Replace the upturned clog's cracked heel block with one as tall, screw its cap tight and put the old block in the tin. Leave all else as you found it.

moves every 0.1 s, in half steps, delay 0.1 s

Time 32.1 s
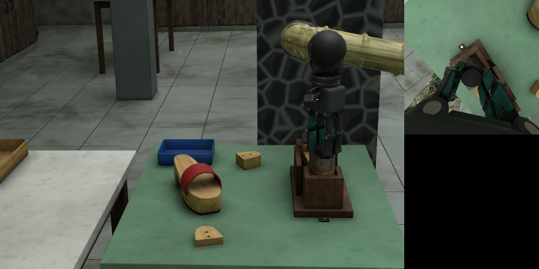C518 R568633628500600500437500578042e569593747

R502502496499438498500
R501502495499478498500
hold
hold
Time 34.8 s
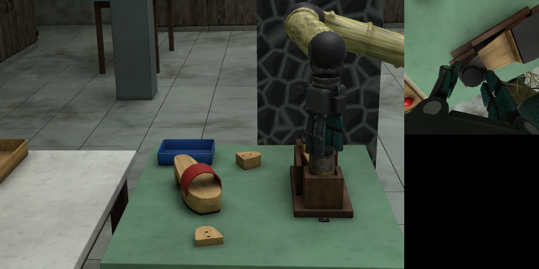C518 R568633628499600500584501554054e573580747

R500500500500604500500e512468500
R500498500501606502500e512466500
R502500499501606502500e513464499
R500500500499604503500e516460500
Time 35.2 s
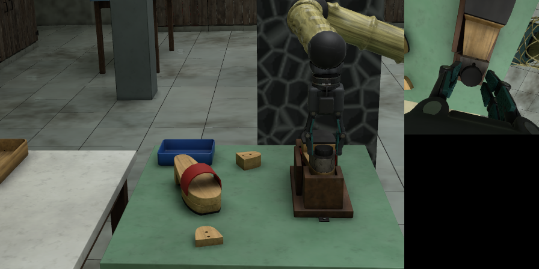C518 R568633627500600500597500477054e575573747

R500500500498604501500e518460499
R499498503500606500500e519458496
R498498501500606500500e519458493
R500498500501604502500e521456492
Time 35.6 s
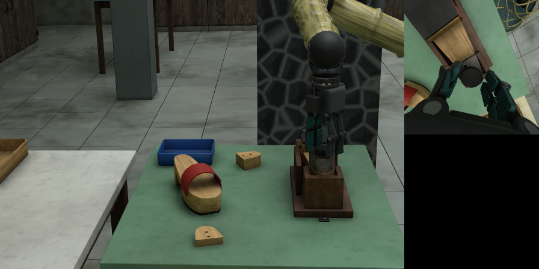C518 R568633628500600500552500415054e579564747

R500498500501606502500e523454491
R500498500499608503500e524452490
R500498500498610501500e526452489
R500498500500610500500e530448484
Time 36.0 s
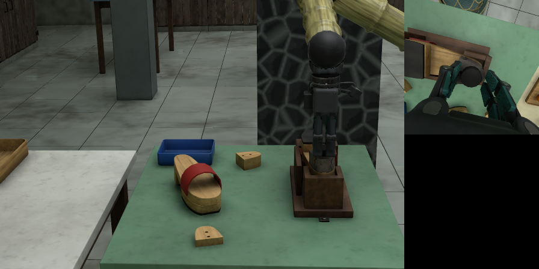C518 R568633627500600500474500403054e584554745

R500498500501610502500e533446481
R500498500501610502500e534446480
R500498500499602503500e535450481
R500498500498564501500
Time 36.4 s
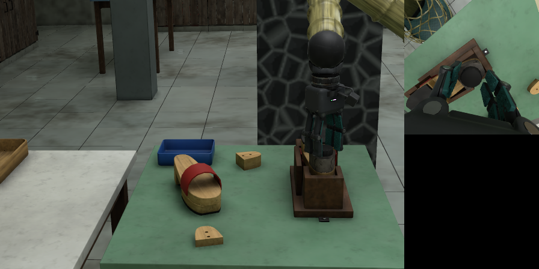C518 R568633627500600500412500453054e591542740

R500500500500522500500
hold
R500500500
hold
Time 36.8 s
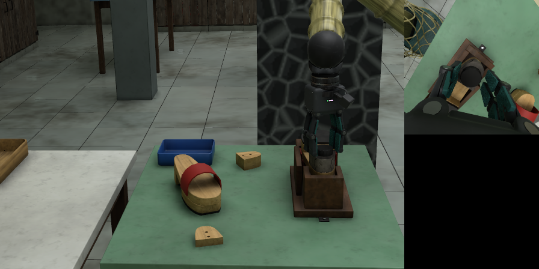C518 R568633628500600500404500471054e594538739

hold
R500500500500494500478
R500498500500482500500
R502498499500446500500e479528515
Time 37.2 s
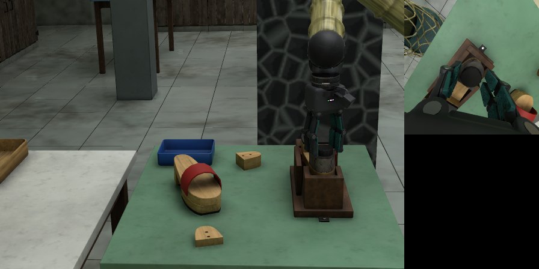C518 R568633627500600500406500467046e594538739

R500500500499410498500
R499500498499392498500e464556521
R501500497499390498500e463560520
R502500499501390497500e466556518
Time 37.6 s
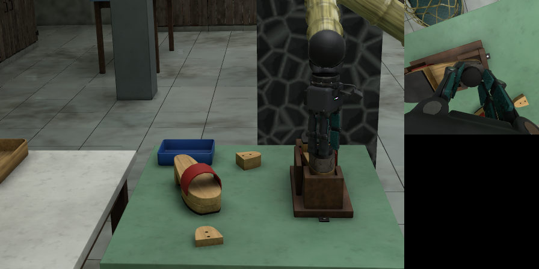C518 R568633628499600500446499416041e588546743

R501500497501390497500e470554513
R501502497501390497500e473552509
R501502497501392497500e476548507
R501502497502394499500e478546506
